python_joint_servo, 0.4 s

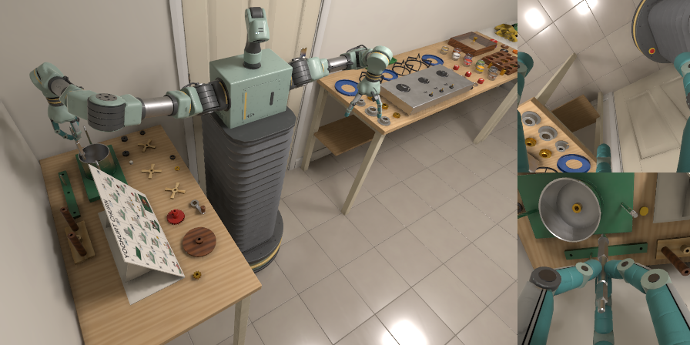R joints 134 61 52 95 38 105 20, -115 -661 283, 0 0 -100, 82 -58 0, 4, tips 0 -11 146, 8 4 146, -9 5 146. L joints 134 97 -102 133 -137 156 -115, 241 440 286, 1 0 -100, 0 -100 0, 142, tips 0 82 147, 71 -41 147, -71 -41 147. Torso joints 431. Base. Camera 974 -607 1113, -55 40 -73, 52 85 7
right.servo_j([2.339, 1.070, 0.901, 1.654, 0.660, 1.834, 0.345])
right.gripper.move(0.004)
right.move_thumb(0.000, -0.011, 0.146)
right.move_index(0.008, 0.004, 0.146)
right.move_middle(-0.009, 0.005, 0.146)
left.servo_j([2.339, 1.687, -1.780, 2.322, -2.398, 2.717, -2.010])
left.gripper.move(0.142)
left.move_thumb(0.000, 0.082, 0.147)
left.move_index(0.071, -0.041, 0.147)
left.move_middle(-0.071, -0.041, 0.147)
torso.move(0.431)
base.move(0.000, 0.000, 0.000)

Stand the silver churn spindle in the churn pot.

right.servo_j([2.357, 1.249, 0.815, 1.696, 0.757, 1.861, 0.458])
right.gripper.move(0.006)
right.move_thumb(0.000, 0.005, 0.137)
right.move_index(-0.012, -0.007, 0.131)
right.move_middle(0.010, -0.007, 0.132)
left.servo_j([2.339, 1.684, -1.784, 2.319, -2.395, 2.712, -2.006])
